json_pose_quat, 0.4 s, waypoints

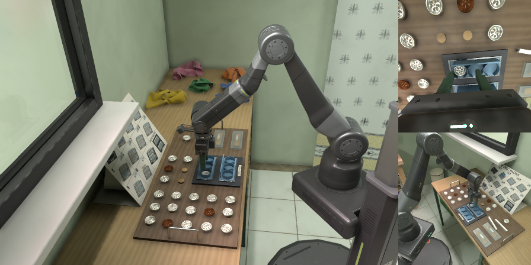R 368 407 78, 0 0 -100, 82 -57 0, 52. Base. Camera -664 884 938, 77 -35 -53, -44 -90 -5
{"arm": {"position": [0.368, 0.407, 0.078], "rotation": [0.000, -0.887, -0.462, -0.001], "gripper": 0.052}, "base": [0.000, 0.000, 0.000]}

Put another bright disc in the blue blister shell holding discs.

{"arm": {"position": [0.447, 0.419, 0.077], "rotation": [0.000, -0.891, -0.454, -0.001]}}
